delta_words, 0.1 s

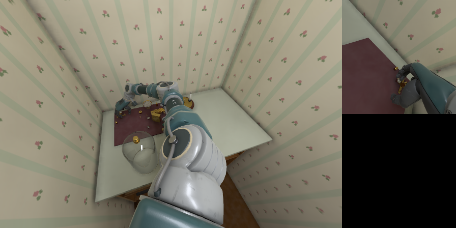R -337 635 548, -3 100 9, -90 1 -43, 45, tips 15 17 124, 24 77 125, 7 77 125, -10 40 66, -21 39 60. Base. Head -73 49. Camera 694, 0 75 66, 100 0 0

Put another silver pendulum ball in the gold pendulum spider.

R right 55 up 1 near 1 tipnear 2 ccw 9 tipright 1 close 1t500500500i500500500m500500500r500500500l500500500 B500500500
